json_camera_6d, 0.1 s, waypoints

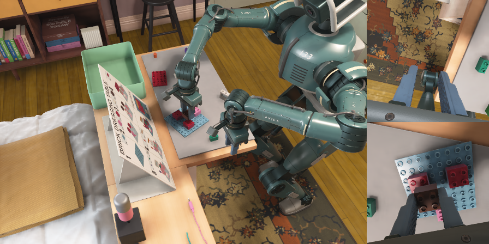R 17 -33 1307, 4 66 75, -65 -55 52, 30. L 158 82 1133, 2 66 75, -33 -70 63, 31. Base. Camera 1028, -3 -66 -75
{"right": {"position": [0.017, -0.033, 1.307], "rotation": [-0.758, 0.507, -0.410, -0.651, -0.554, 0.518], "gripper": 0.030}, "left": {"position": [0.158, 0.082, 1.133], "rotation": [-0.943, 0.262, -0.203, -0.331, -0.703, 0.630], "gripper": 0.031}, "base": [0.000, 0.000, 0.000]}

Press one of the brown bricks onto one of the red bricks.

{"right": {"position": [0.017, -0.024, 1.303], "rotation": [-0.767, 0.497, -0.405, -0.641, -0.563, 0.522], "gripper": 0.000}, "left": {"position": [0.158, 0.082, 1.134], "rotation": [-0.939, 0.272, -0.210, -0.343, -0.699, 0.627], "gripper": 0.031}, "base": [0.000, 0.000, 0.000]}
